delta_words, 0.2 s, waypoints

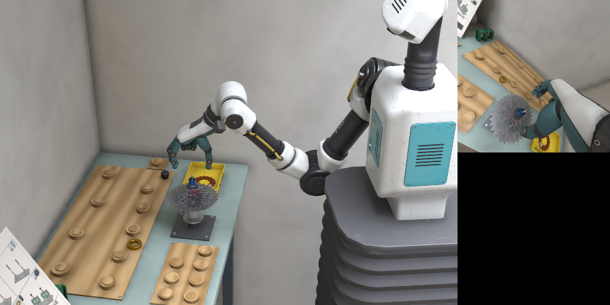R -97 1000 1585, 0 100 1, -99 -1 11, 74, tips 15 2 125, 23 91 125, 6 92 125, -10 40 66, -22 39 59. Base. Camera 1208, 0 52 85, 100 0 0

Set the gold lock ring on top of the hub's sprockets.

R left 2 near 1 close 6t500505500i500494500m500494500r500500500l501500501 B500500500
